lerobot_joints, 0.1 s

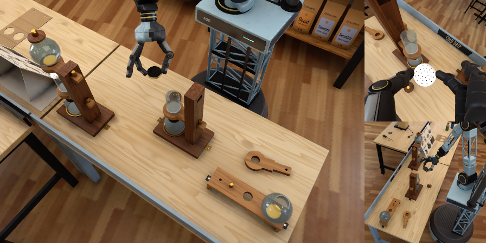R joints 33 16 3 145 -98 -37 118, 510 -72 260, 47 43 -77, 70 -71 3, 51, tips 0 -39 176, 30 95 176, 0 35 178, -30 95 176. Torso joints 525. Camera 1036 487 1116, -40 -33 -86, -61 80 -2
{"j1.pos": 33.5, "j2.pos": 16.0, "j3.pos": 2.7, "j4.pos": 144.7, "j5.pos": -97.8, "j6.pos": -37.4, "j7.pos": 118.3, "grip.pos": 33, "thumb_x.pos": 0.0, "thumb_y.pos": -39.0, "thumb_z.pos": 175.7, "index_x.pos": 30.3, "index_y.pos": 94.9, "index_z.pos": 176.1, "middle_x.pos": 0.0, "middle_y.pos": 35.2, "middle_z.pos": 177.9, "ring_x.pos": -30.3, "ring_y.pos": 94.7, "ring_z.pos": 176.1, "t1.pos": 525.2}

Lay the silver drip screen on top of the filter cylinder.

{"j1.pos": 29.5, "j2.pos": 13.0, "j3.pos": 5.3, "j4.pos": 144.8, "j5.pos": -98.5, "j6.pos": -36.8, "j7.pos": 122.7, "grip.pos": 24, "thumb_x.pos": 0.0, "thumb_y.pos": -28.5, "thumb_z.pos": 173.6, "index_x.pos": 30.3, "index_y.pos": 94.5, "index_z.pos": 176.2, "middle_x.pos": 0.0, "middle_y.pos": 21.0, "middle_z.pos": 174.5, "ring_x.pos": -30.3, "ring_y.pos": 94.3, "ring_z.pos": 176.2, "t1.pos": 525.2}
